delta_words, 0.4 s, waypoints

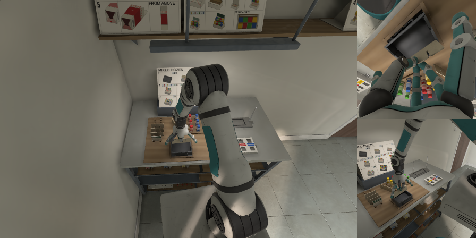R 18 847 539, 3 100 1, -5 -1 100, 2, tips 0 -7 147, 99 -32 140, 7 8 148, -6 8 148, -97 -31 141. Base. Camera 961, 0 76 64, 100 0 0

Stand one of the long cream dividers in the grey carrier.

R right 1 down 7 tipaway 2 cw 1 tipleft 2 close 2t500505497i500500500m496495496r504494496l499500499 B500500500
